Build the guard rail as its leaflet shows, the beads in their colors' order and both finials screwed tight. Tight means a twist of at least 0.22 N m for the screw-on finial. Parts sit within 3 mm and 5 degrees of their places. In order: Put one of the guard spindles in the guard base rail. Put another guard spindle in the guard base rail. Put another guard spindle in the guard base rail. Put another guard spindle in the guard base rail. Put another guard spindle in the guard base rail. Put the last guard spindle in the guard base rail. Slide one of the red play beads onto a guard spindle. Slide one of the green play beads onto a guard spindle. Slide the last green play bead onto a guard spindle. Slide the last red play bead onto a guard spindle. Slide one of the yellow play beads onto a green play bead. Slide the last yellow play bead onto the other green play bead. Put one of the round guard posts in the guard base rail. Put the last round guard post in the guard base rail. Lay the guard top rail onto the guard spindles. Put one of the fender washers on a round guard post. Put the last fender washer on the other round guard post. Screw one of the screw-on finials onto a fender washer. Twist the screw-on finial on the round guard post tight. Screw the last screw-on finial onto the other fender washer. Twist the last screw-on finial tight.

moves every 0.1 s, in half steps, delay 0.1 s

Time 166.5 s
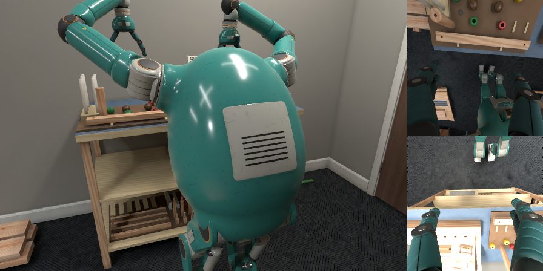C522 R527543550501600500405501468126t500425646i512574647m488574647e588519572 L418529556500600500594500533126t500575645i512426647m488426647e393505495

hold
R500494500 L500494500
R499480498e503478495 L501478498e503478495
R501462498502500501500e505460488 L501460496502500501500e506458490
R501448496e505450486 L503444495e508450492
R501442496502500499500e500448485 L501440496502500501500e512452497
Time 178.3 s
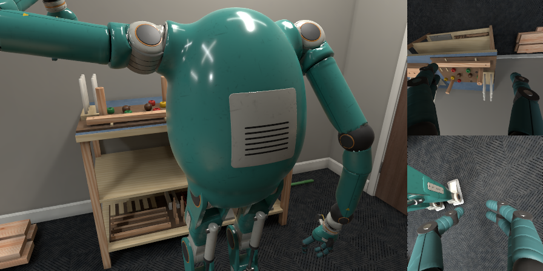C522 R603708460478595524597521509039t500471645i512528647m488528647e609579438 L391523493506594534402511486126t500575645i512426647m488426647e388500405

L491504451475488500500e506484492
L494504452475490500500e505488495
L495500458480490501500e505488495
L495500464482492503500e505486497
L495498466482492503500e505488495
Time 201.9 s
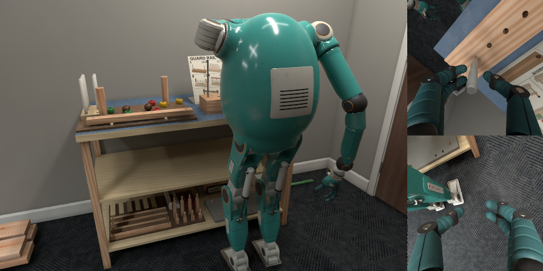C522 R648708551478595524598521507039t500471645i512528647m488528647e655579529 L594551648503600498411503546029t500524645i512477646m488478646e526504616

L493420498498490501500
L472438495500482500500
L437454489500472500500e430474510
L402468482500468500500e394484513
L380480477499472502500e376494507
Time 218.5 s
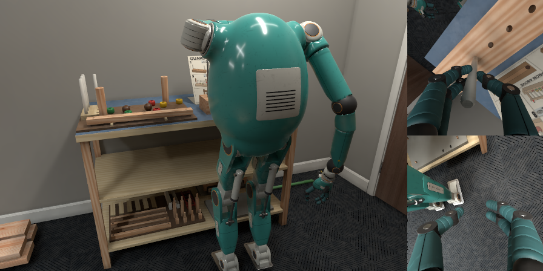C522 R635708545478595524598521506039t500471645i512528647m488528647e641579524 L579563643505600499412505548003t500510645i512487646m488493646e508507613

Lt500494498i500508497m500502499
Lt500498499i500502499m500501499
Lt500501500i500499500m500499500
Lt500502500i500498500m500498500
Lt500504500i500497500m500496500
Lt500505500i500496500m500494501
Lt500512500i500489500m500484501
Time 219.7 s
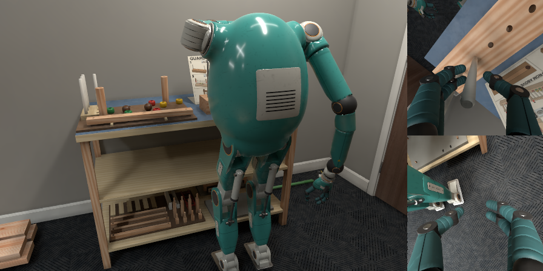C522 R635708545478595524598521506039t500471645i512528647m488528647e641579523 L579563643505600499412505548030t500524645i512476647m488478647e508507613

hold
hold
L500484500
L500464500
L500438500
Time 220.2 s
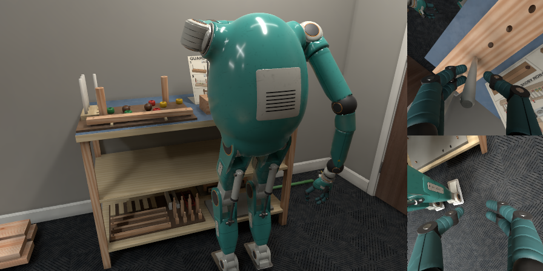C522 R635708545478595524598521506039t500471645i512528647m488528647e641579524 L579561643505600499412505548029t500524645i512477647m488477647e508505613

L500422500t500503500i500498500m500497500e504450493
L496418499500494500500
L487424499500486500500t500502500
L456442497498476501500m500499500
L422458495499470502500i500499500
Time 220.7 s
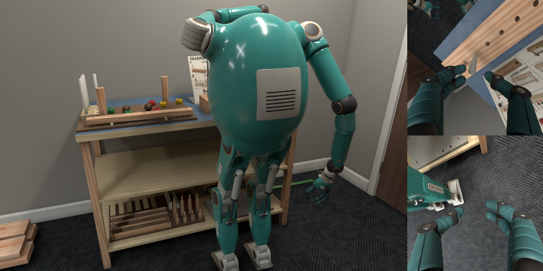C522 R635708545478595524598521506039t500471645i512528647m488528647e641579523 L577541643505600500409505541034t500526645i512476647m488475647e505494612

L393474493499470502500
L380482490500474500500e382490498
L373492489500476500500e377494488
L371498490499480502500e381502479
L371502490496482501500e385508472
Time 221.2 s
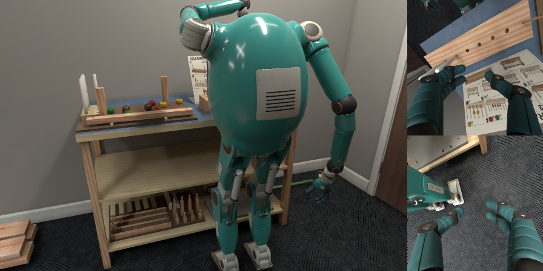C522 R635708545478595524598521506039t500471645i512528647m488528647e641579523 L543536641504600501401504515034t500526645i512475647m488475647e474492610

L374502491498484501500
L371504490499484502500
L371506490499482502500
L373506488499480502500
L374508485498478501500e413506434
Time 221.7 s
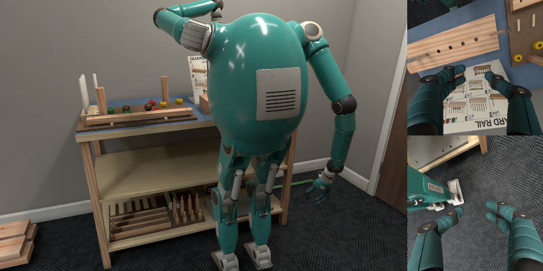C522 R635708545478595524598521506039t500471645i512528647m488528647e641579523 L512537638504600501400504500034t500526645i512475647m488475647e445495598

L376508483498478501500e417502428
L375506481499478502500
L375508479499476502500
L376504474501476502500
L377508472499476502500
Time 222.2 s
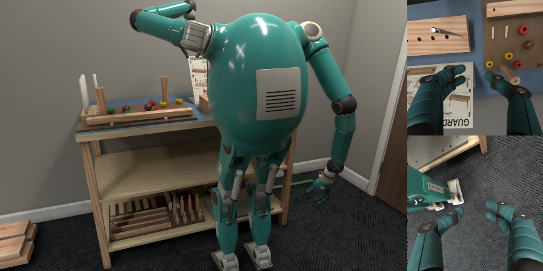C522 R635708545478595524598521506039t500471645i512528647m488528647e641579524 L478539633503600501402503479034t500526645i512475647m488475647e425497577

L377508470499478502500
L376508466498476501500e463494413
L377506464500476500500
L380506461501476502500
L382508458499478502500
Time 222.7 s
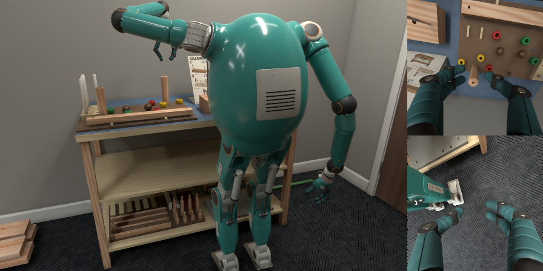C522 R635708545478595524598521506039t500471645i512528647m488528647e641579523 L441541623502600501410503456034t500526645i512475647m488475647e415496553

L381506456499478502500
L380506453499476502500
L384506450499476502500
L385508447501478502500
L385508447501480502500
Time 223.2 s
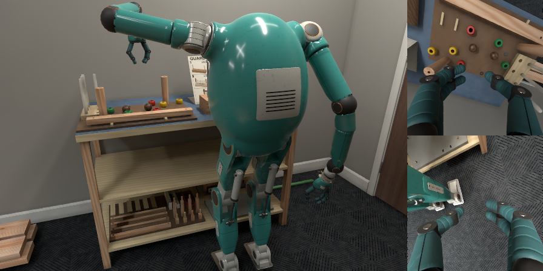C522 R635708545478595524598521506039t500471645i512528647m488528647e641579523 L409543610501600501422502438034t500526645i512475647m488475647e413495536

L385506445498484501500
L385508445498486501500
L387510445501486502500e502492483
L387510445501484502500
L387508445501480502500
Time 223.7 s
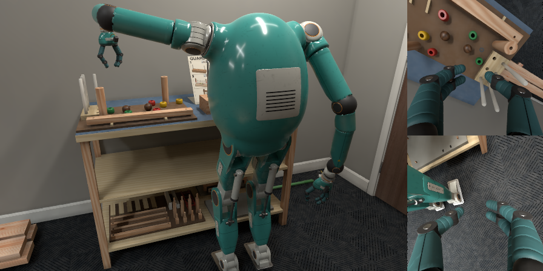C522 R635708545478595524598521506039t500471645i512528647m488528647e641579524 L380545597501600501431502428034t500526645i512475647m488475647e413494530

L391516446499478502500
L399518452499476502500
L420520463499472502500
L446520475499472504500
L472520489499482504500
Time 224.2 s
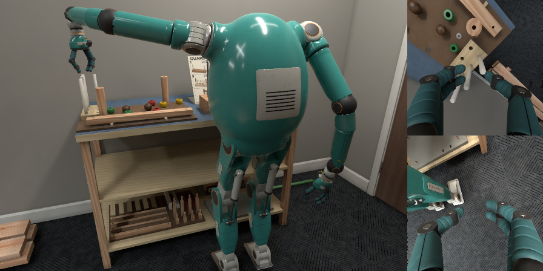C522 R635708545478595524598521506039t500471645i512528647m488528647e641579524 L353549583500600501451501413034t500526645i512475647m488475647e412499538

L491518498499492502500
L501512502
L502506501500500500500
hold
hold
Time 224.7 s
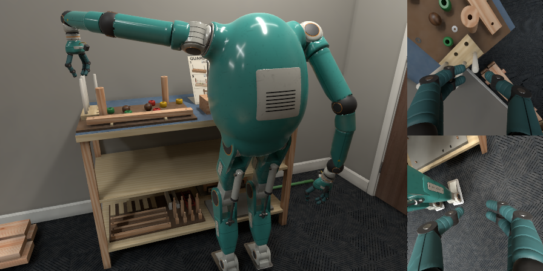C522 R635708545478595524598521506039t500471645i512528647m488528647e641579524 L352552583499600500454500411034t500526645i512475647m488475647e412500538

hold
L498514499
L497532497
L499552498
L500566500
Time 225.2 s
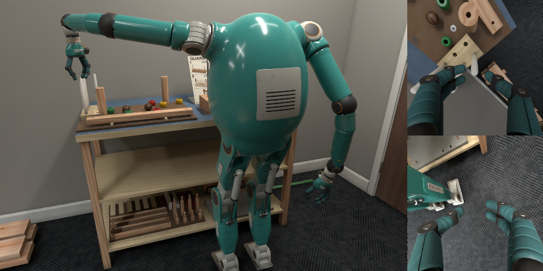C522 R635708545478595524598521506039t500471645i512528647m488528647e641579524 L352560582499600500454500411034t500526645i512475647m488475647e412502537

L500568500
L500560500
L500540500
L502524499
hold
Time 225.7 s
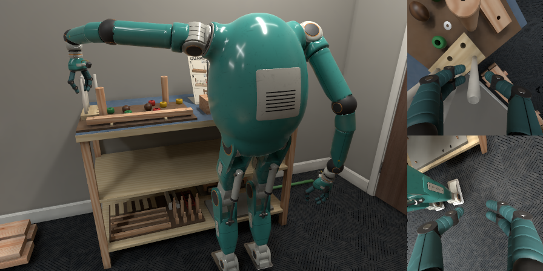C522 R635708545478595524598521506039t500471645i512528647m488528647e641579524 L352572582499600500454500411034t500526645i512475647m488475647e411507537

L500502500
hold
Lt500495500i500505500m500505500
hold
Li500505500m500505500
Lt500495500i500505500m500505500
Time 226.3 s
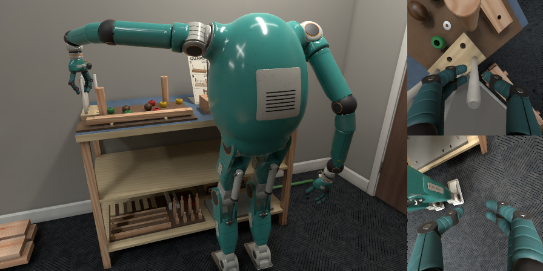C522 R635708545478595524598521506039t500471645i512528647m488528647e641579524 L352572582499600500454500411026t500522645i512479647m488479647e411507537

Lt500495500i500505500m500505500
Li500505500m500505500
Lt500495500i500505500m500505500
Lt500495500i500505500m500505500
Li500505500m500505500
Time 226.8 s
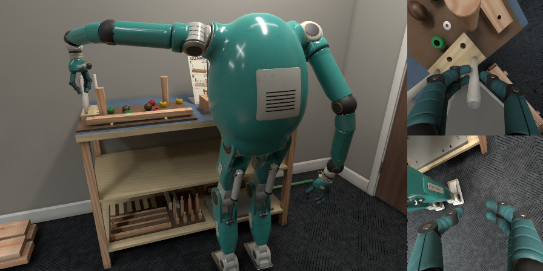C522 R635708545478595524598521506039t500471645i512528647m488528647e641579524 L352572582499600500454500411011t500514645i512487647m488486647e411507537

Lt500495500i500506500m500505500
Lt500498500i500506500m500505500
Li500501499m500501499
Lt500495498i500503498m500504498
Lt500491496i500505497m500507497
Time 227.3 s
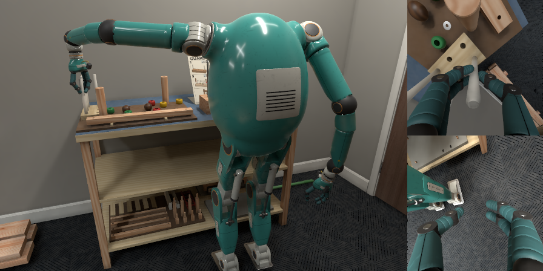C522 R635708545478595524598521506039t500471645i512528647m488528647e641579523 L352572582499600500454500411007t500513646i512489647m488488647e411507537

Lt500489495i500508497m500509497
hold
Lt500490496
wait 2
L500486500
L500468500
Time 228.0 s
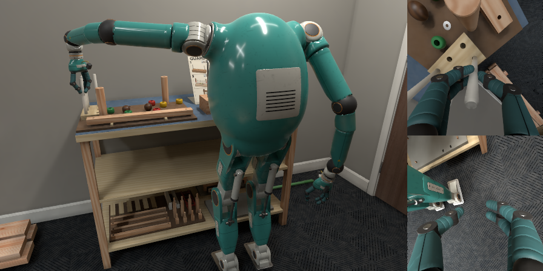C522 R635708545478595524598521506039t500471645i512528647m488528647e641579523 L352571582499600500454500411005t500512645i512490646m488489647e411507537

L502452499500504500500
L509446504500512500500
L536446520500524500500e505466480
L567452534500532500500e507458469
L592462544499532498500
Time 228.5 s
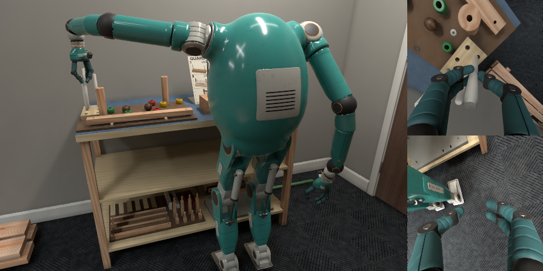C522 R635708545478595524598521506039t500471645i512528647m488528647e641579523 L360558586499600500441500420005t500512645i512490646m488489647e412499532

L607470553499528498500
L614480557500524500500
L615486559500520500500
L614490557499518498500
L614494557499518498500
